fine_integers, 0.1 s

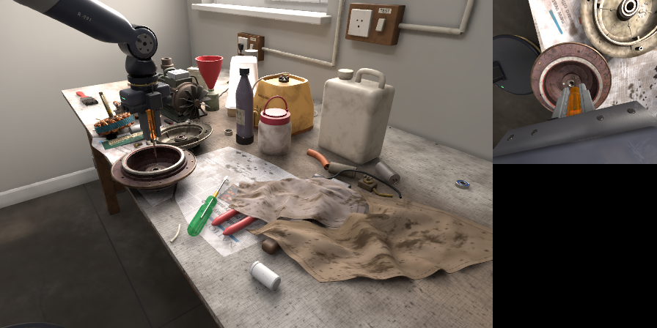R 588 51 126, 0 0 -100, 98 18 0, 19. Base. Camera 356 -702 461, 50 71 -49, 82 -57 0
58765,5090,12631,-20058,-24140,-16,1908,0,0,0

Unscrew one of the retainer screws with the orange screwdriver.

58825,4946,12647,-25544,-18239,-8,25,1,-1,4
